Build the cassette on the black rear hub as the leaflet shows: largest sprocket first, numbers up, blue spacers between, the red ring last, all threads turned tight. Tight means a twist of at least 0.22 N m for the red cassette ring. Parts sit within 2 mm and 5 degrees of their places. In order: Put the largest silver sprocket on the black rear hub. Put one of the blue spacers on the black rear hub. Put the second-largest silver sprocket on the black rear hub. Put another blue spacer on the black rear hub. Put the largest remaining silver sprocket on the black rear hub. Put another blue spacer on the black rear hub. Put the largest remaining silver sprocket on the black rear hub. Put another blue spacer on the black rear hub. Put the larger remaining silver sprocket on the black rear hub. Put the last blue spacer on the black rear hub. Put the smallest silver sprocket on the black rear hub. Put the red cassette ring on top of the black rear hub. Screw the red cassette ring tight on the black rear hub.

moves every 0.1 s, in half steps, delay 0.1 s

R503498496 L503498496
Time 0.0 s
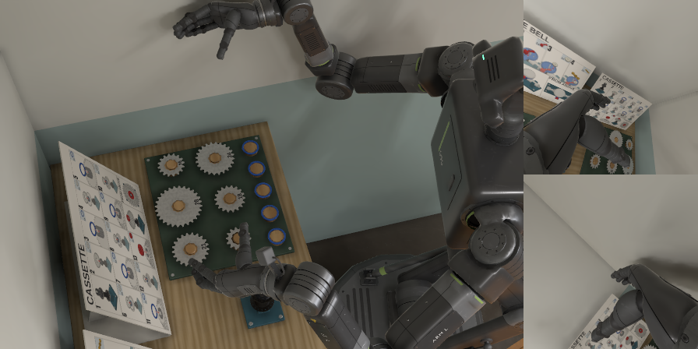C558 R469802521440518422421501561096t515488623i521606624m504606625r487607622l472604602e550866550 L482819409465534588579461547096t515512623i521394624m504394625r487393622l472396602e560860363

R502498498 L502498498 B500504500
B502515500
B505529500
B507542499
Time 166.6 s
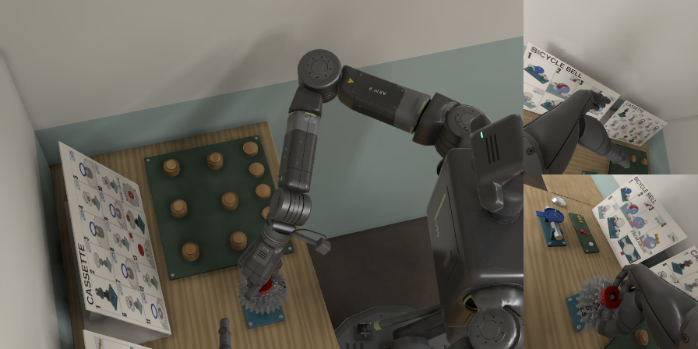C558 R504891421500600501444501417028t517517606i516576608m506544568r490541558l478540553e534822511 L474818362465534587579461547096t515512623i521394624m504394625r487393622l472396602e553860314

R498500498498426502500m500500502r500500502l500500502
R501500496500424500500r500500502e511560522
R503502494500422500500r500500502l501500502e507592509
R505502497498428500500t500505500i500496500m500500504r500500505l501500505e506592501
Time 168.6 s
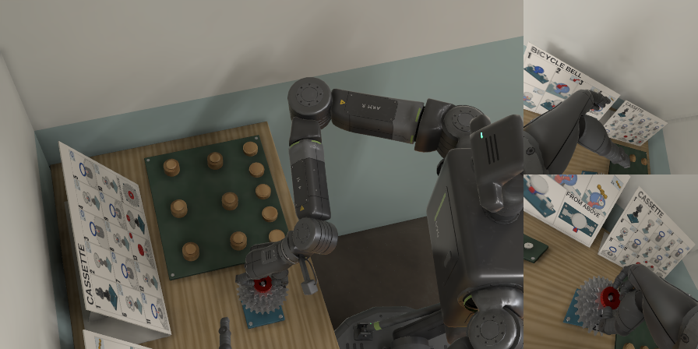C558 R503890421500600499401500514023t516521607i517573607m506545563r490541557l478540552e528831493 L474818362465534587579461547096t515512623i521394624m504394625r487393622l472396602e553860314

R502502498502540500500t500499500i500501500
R502502498502468498500i500502500
R502502498502410498500t500498500i500502500e526474607
R502502500502378500500t499498500i500502500
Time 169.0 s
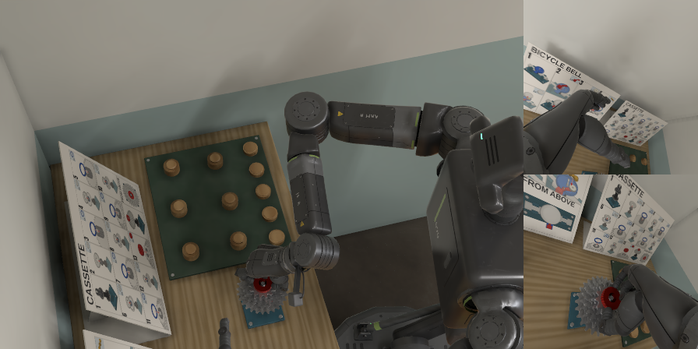C558 R503891421500600500400500508025t516519607i516575608m506544565r490541558l478540553e528831494 L474818362465534588579461547096t515512623i521394624m504394625r487393622l472396602e553860315

R502500500500374500500t498498500
R503502496500382500500t500498500m500499503r500499502l500500501e544470608
R503500494500390500500t501499500m500499505r500499503l500500502e538458583
R503500494498400500500r500500502
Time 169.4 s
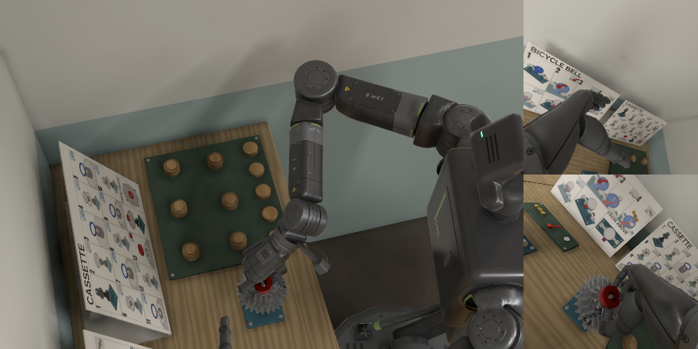C558 R503891422500600501423501437028t516517607i516577608m506543567r490540560l478540554e533825509 L474818363465534587579461547096t515512623i521394624m504394625r487393622l472396602e553860314

R501498496498412500500r500500502
R498500498498422500500l501499501
R498500498498426502500l501499502
R501500496498426502500m500500502r500500502l501499503e511536522
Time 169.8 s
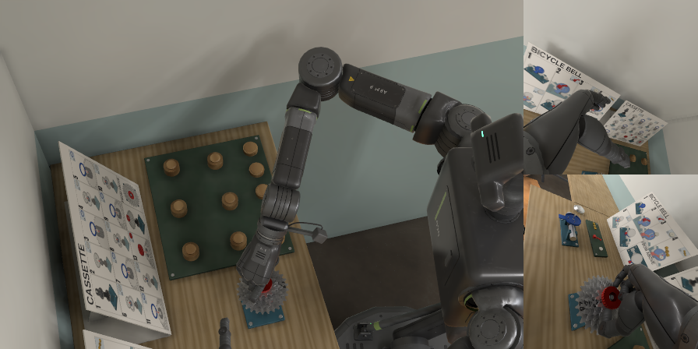C558 R503891421500600501460501408028t516517607i516577608m506543570r490540562l478540555e535821511 L474818362465534587579461547096t515512623i521394624m504394625r487393622l472396602e554860314

R503500494500424500500m500500504e508572513
R503500494500424500500t500502500i500498500m500500504r500500504l500500503e506590503
R503500496498434500500i500498499l500500502
R502504498498456500500t501508498i501492497m500500499r500501500l501500500
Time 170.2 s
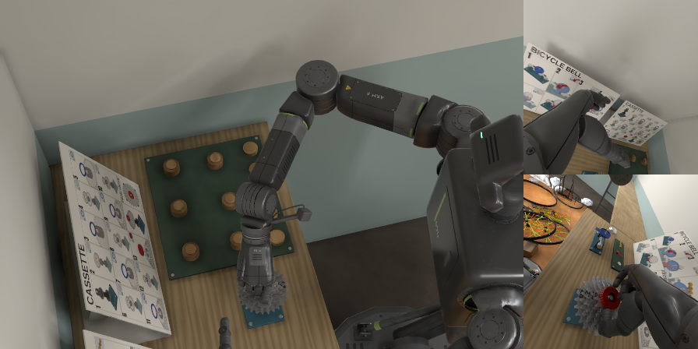C558 R503890421500600500512500401026t516518607i516575608m506543574r490540566l479539559e534834509 L474818362465534587579461547096t515512623i521394624m504394625r487393622l472396602e553860314

R502502498500504500500t500504500i500497500m500500501r500500501l500500501e511498522
R502502498502552500500t501505499i501494499m500500499r500500499l500500499e520474543
R502502500502582500500t501512497i502488496m500500497r500500497l500500498
R504502499500584500500t502517495i503483493e523458548
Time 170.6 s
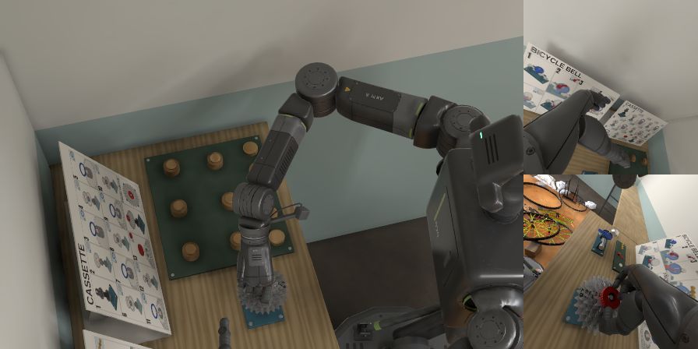C558 R503890421500600500492500400022t516521606i517573607m506543572r490540564l479539558e535830511 L474818362465534588579461547096t515512623i521394624m504394625r487393622l472396602e553860314

R504502499500580500500t502515495i503485494m500500497r500500497l501500497e517458535
R505502497500576500500t502514496i502485495m500500497r500500497
R505504497500580500500t502512496i501487496m500500497l501501498
R505504497500584500500t502511497i501488497m500500497r500500497l500500498
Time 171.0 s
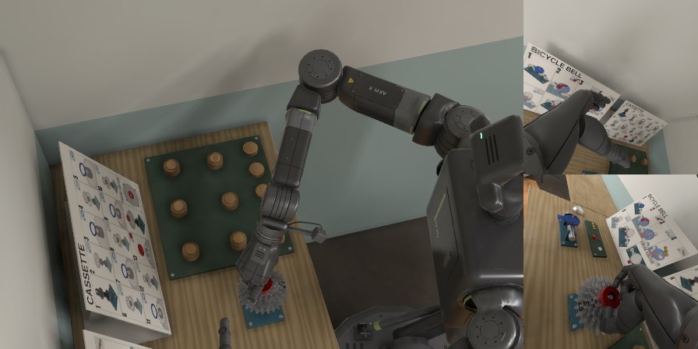C558 R503890421500600500449500414021t516522607i517573607m506543569r490540561l479539556e535824512 L474818362465534587579461547096t515512623i521394624m504394625r487393622l472396602e553860314

R503502496500592500500t502509497i502489497m500500497l500500498
R503504496500604500500i502490497m500500497r500501497l500500498e488524472
R503504496500616502500t501508498l500501498
R503502496502626502500t501507498i501492498m500501498r499501498
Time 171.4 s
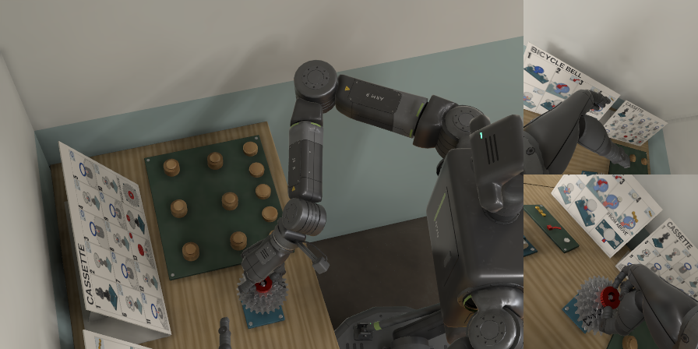C558 R503890421500600499405500468022t516521607i517573607m506543565r491541558l479540553e531829504 L474818362465534587579461547096t515512623i521394624m504394625r487393622l472396602e553860314

R503502496502626500500t501506498i500494498e476532417
R503502496502600500500t501502499i500498499m500500501r500500501
R503502496502558500500t501500500i500501500m500499501l500499501
R502504498502490500500t500499500
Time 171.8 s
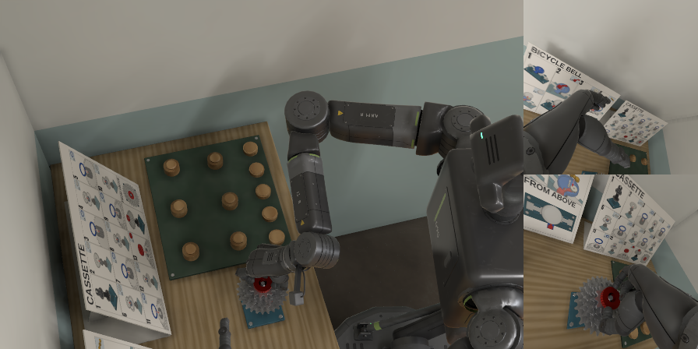C558 R503890421499600499404500529023t516521607i517573607m506544564r490541557l479540552e528833490 L474818362465534587579461547096t515512623i521394624m504394625r487393622l472396602e553860314

R500504498502426498500t500498500i500502500e521478588
R502502500502384500500t499497500i500502500
R502500500500372500500
R502500498500380500500e545474614
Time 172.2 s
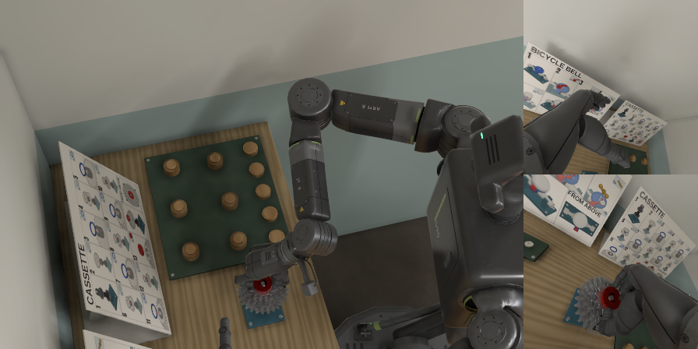C558 R503891421500600500401500483026t516518607i517576607m506543565r490541558l478540553e529831498 L474818362465534587579461547096t515512623i521394624m504394625r487393622l472396602e553860315

R503502496500388500500t500499500m500500504r500500502l501500502e539460587
R501500494500398500500m500500505r500499504l500500503
R501500494498410500500r500499503
R501500496498420500500l500500502
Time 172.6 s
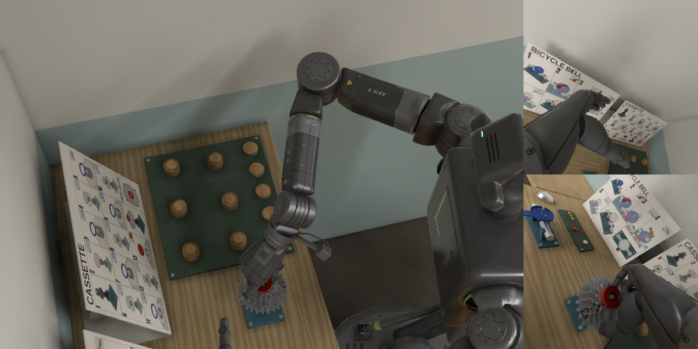C558 R503891421500600501441501419028t516517607i517576607m506543569r491540561l478539555e534823511 L474818362465534588579461547096t515512623i521394624m504394625r487393622l472396602e554860314

R500500498498426500500m500500502r500500502
R498500498498426500500i499500500m500500503l501500502
R501500496500424502500m500500504r500500502e508562513
R503500496500422502500t501500500r499500503l500500503e507588507
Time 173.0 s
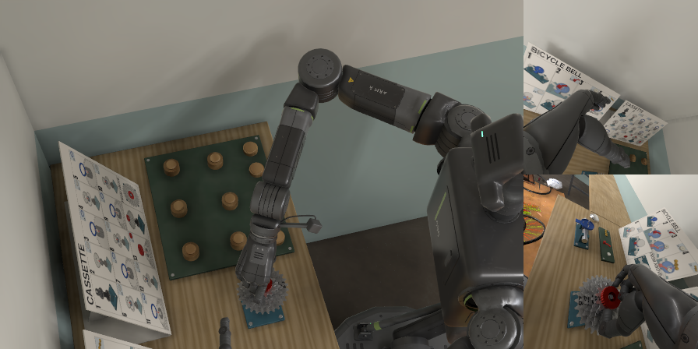C558 R503890421500600500486500401028t516517607i516576607m506543572r491540563l479539558e534825511 L474818362465534587579461547096t515512623i521394624m504394625r487393622l472396602e554860314

R505502497498430500500t501504500i500498500
R504502499498446500500t501506499i501495499r500500501l500500501
R503500496500468500500t500502500i500498501r500500501
R503502496t500502499i500497499
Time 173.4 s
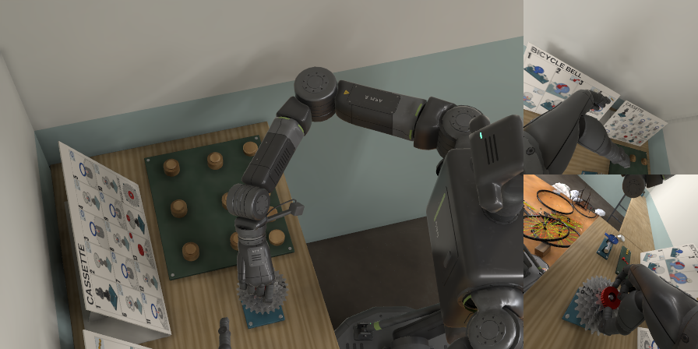C558 R503890421500600499522499402023t517521606i516574607m506543574r490540566l479539559e533835507 L474818362465534587579461547096t515512623i521394624m504394625r487393622l472396602e553860314

Rt500509498i501490497m500500498r500500498l500500498
R502502498t501517495i503484493m500500497r500500497l501500497
Rt501517495i503484494m500500497r500500497
R502502498500508500500t501515496i502486495m500500497r500500497l501501497
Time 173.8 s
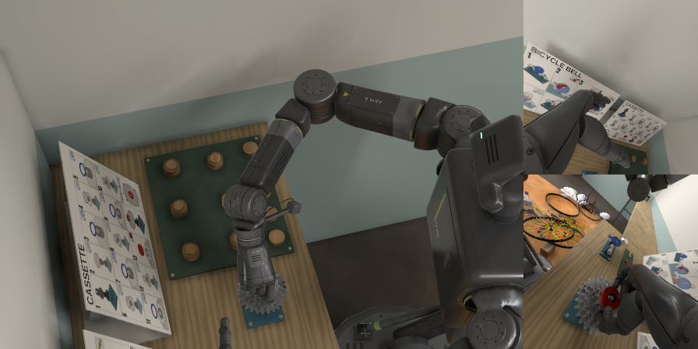C558 R503890421500600500523500403022t517521606i517573607m506543571r490540563l479539557e533835507 L474818362465534587579461547096t515512623i521394624m504394625r487393622l472396602e553860314

R502502498500536500500t500509497i501490497m500500497r500500497
R500504498502566500500t500504499i500495499m500500497r500500497l500500498e524470554
R500504498502584500500m500500497r500500497l500500498
R500502498500584500500t501505499m500500497l500500498
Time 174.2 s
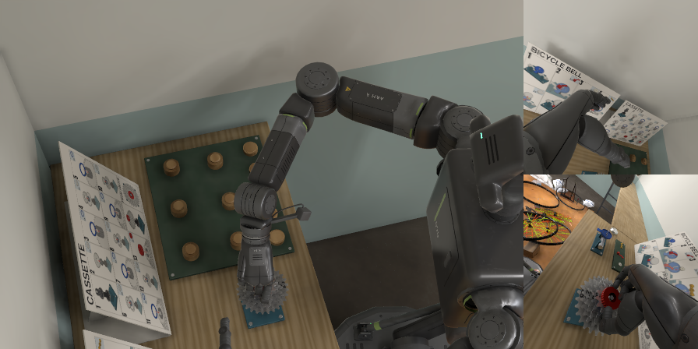C558 R503891421500600501490501401022t516521606i517573607m506543567r490540560l479540554e534830511 L474818362465534587579461547096t515512623i521394624m504394625r487393622l472396602e553860314

R502502498498580500500t501506498i501494498m500500497r500501497l500501498e517460533
R502502498500576500500m500500497l500501498
R502502498500582500500m500501498
R503502496500588500500i501493498r500501499l500501499
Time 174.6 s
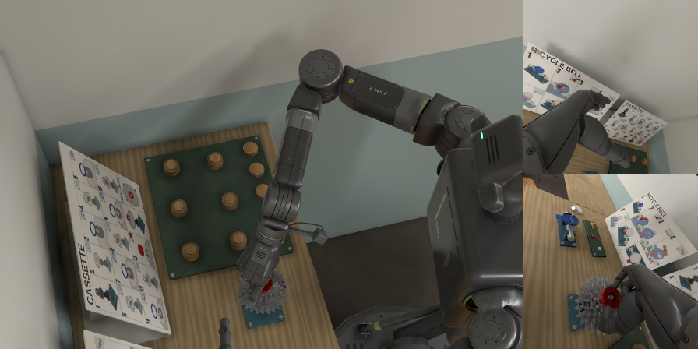C558 R503891421500600501442500419022t517521606i517573607m506544564r490541557l478541552e535824512 L474818362465534588579461547096t515512623i521394624m504394625r487393622l472396602e553860314

R503502496498594500500t500507499m500502499
R503502496500606500500i501492498r499502499
R501502496500618500500e479530450
R500502498500628500500
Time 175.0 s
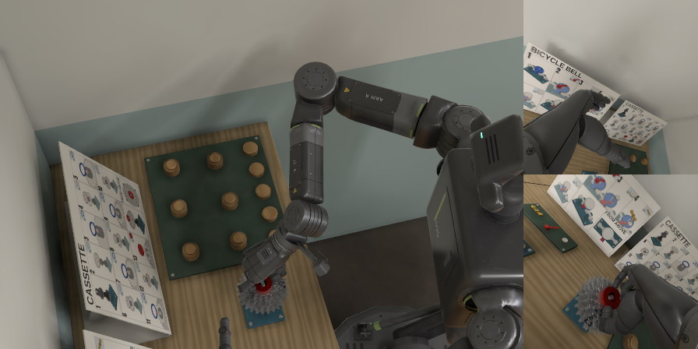C558 R503890421500600500407500462023t516522606i517574607m506545563r490542556l478542551e532829507 L474818362465534587579461547096t515512623i521394624m504394625r487393622l472396602e553860314

R500502498500622502500t501505499i501494499e479526426
R502502498502592500500t500502500i500499500
R502502498502546500500t500500499i500501500r500499500
R500504500500474500500t500499500i500502500
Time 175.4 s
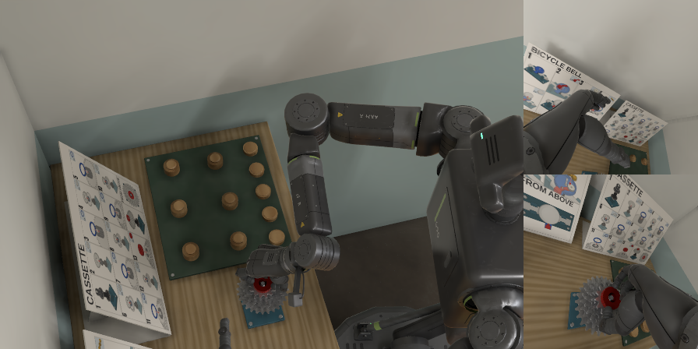C558 R503890421500600500405500532024t516521607i517574608m506545563r490542556l478542551e527834488 L474818362465534588579461547096t515512623i521394624m504394625r487393622l472396602e553860314

R500502500500416500500t500498500i500502500e525476603
R502502500500382500500t499498500i499502500
R502500498502372500500t499498500e545470630
R503500496500378500500e544468608
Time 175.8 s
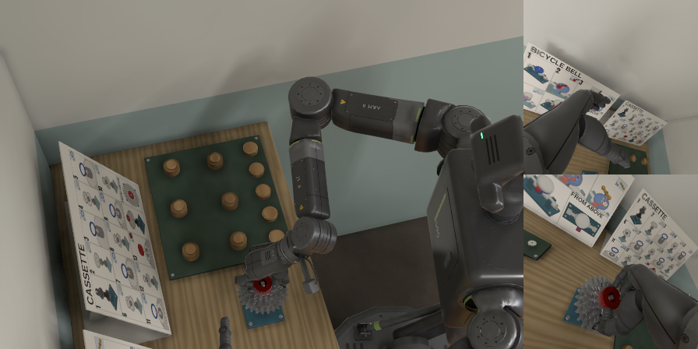C558 R503891422501600500404501471027t516519606i516576607m506545563r490542556l478542551e531830503 L474818363465534587579461547096t515512623i521394624m504394625r487393622l472396602e553860315

R503500496500386500500t500499500m500499504r500500502l501498502e539456587
R501498494498400500500m500499505l501498503
R501498496498412502500m500499506r500499506l500499502e523464546 Le486494512
R501498496496422501500m500499504r500499504l500500502
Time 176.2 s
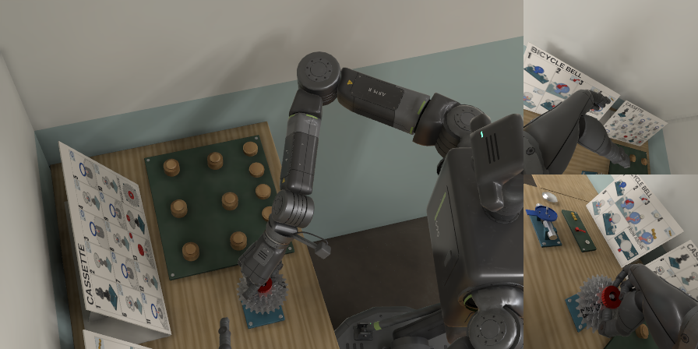C558 R503891421500600501443501418028t516518607i516577608m506544568r490541559l478540554e534823511 L474818362465534587579461547096t515512623i521394624m504394625r487393622l472396602e553860314

R500500498498426502500m500499504r500499504
R498500498498426500500m500500504l500500502e509536518
R501500496500422500500r500500502e508572513
R505502497500422500500t500501500i500498500m500500503r500500503l501499505e507592505
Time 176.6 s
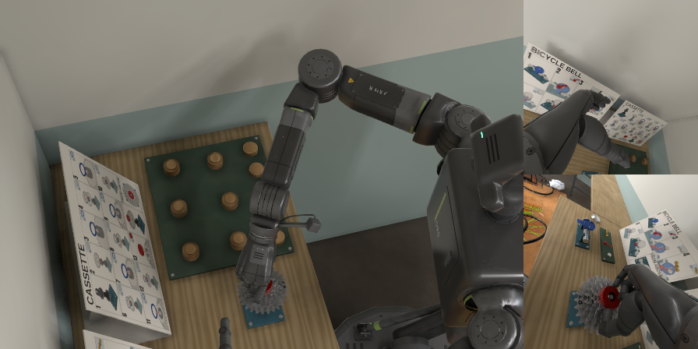C558 R503891421500600501482500402028t516518606i516577608m506544572r490540563l478540555e534823511 L474818362465534587579461547096t515512623i521394624m504394625r487393622l472396602e553860314

R505502497498434500500t500502500i500499500r500500503l501499504
R503500496498452500500t501507499i501493498m500500499r500500501l501500502
R503500496500498500500t501503500i500496500m500500501r500500501l500500501
R503502496502546500500t501504499i501495499m500500499r500500499l500500499e518476541
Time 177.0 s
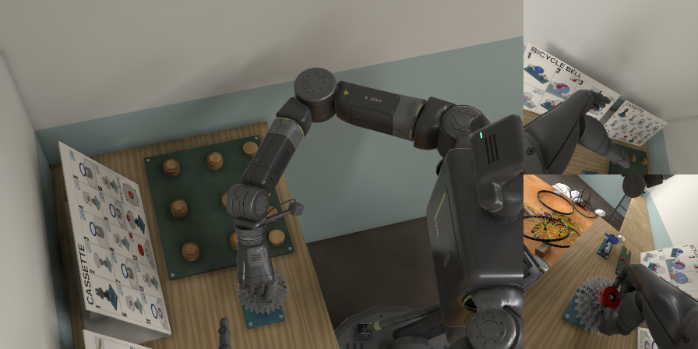C558 R503891421500600499520499402023t516521606i516574607m506544573r490540566l479539559e533835508 L474818362465534587579461547096t515512623i521394624m504394625r487393622l472396602e553860314

R502502498502580500500t501511497i502489496m500500497r500500497l500500498
R504502499500584502500t502517495i503484493
R504502499500580502500t501515496i502485494m500500497r500500497l501501497e519460537
R505502497500576500500m500500497r500500497
